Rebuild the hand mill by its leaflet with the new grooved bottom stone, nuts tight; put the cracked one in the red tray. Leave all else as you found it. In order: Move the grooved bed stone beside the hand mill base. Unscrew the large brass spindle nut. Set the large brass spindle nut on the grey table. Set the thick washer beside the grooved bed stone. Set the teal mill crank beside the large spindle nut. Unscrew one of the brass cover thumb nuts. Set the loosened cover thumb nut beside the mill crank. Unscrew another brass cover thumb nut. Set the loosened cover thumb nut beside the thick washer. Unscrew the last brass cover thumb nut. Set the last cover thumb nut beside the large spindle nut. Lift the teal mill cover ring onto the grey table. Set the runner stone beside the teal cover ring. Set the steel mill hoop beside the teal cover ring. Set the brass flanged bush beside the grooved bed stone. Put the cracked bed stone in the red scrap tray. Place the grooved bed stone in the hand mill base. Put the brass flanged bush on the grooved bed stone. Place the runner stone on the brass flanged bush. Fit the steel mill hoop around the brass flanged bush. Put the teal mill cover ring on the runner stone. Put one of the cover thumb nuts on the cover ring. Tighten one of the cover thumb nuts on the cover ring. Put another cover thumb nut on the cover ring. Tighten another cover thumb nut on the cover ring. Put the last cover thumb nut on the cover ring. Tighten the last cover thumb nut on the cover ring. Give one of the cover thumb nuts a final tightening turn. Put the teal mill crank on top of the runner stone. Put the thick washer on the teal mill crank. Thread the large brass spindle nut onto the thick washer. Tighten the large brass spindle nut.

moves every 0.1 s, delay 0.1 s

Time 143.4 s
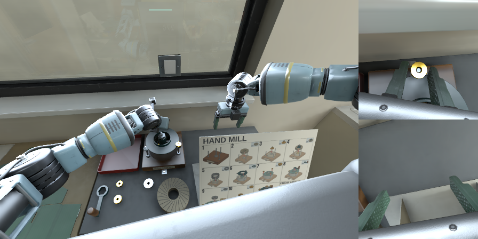C545 R556619360500600500600500508097e608537310 L479631372519580557595500469031e415580286 E488545

L500499501500506500500
hold
L500499500500497500500
L500500500500482500500
L500500500500465500490
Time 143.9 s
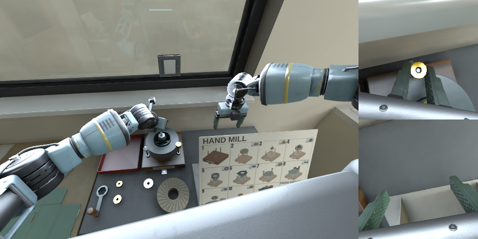C545 R556619360500600500600500508097e608537310 L479630372516580558597500474023e416581286 E488545

L500500500500454500500e541504509
L499500500500452500500
L500500499500460500500
L500500499500470500510
L500500499500483500509
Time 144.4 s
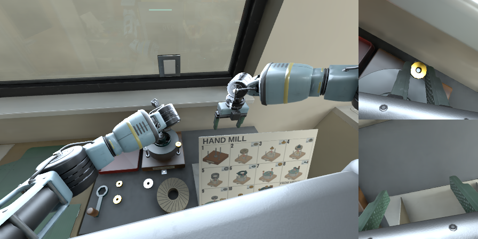C545 R556619360500600500600500508097e608537310 L479630372472580553589500546024e439581290 E488545

L500500499500494500500
hold
L500500500500503500500
L500500501500518500500
L500500501500535500500e455502495
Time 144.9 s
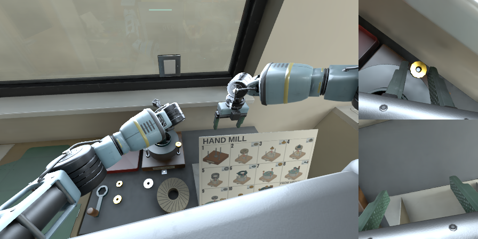C545 R556619360500600500600500508097e607537310 L479630372475580555591500541032e437582289 E488545

L499501501500545500500
L500500500500548499500
L501501499500542499500
L502499500501531499484e476492497
L502499501500517500500
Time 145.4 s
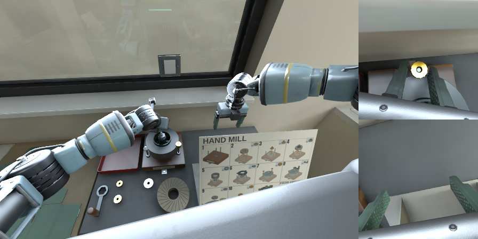C545 R556619360500600500600500508097e608537310 L479631372519580557595500469024e415580286 E488545

L501499500500506500500
hold
L500499500500497500500
L500500500500482500490
L500500500500465500500
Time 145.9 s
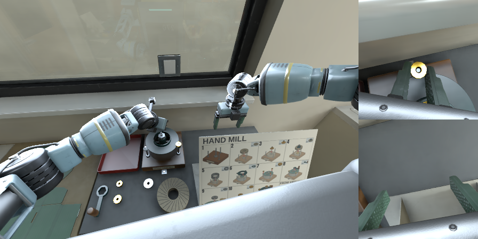C545 R556619360500600500600500508097e608537310 L479631372516580558597500474023e416580286 E488545

L500500500499455500500
L499500500500452500500
L500500499500459500500e547497508
L500500499500469500510
L500500499500483500509
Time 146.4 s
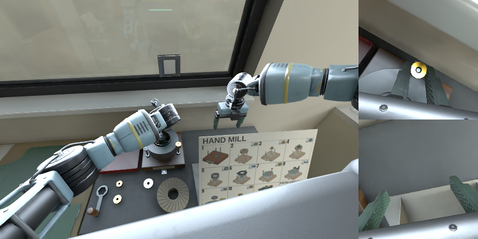C545 R556619360500600500600500508097e607537310 L479630372472580553588500547028e439581290 E488545

hold
hold
L499500500500503500500
L500500501500518500500
L500500501500535500500
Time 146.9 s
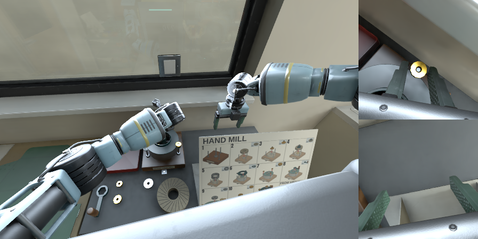C545 R556619360500600500600500508097e607537310 L479630372475580554591500542032e437581290 E488545

L500501501500546499500e445501492
L500501500500548499500
L501499500501541500500
L502499500501532500500
L502499500500518499500
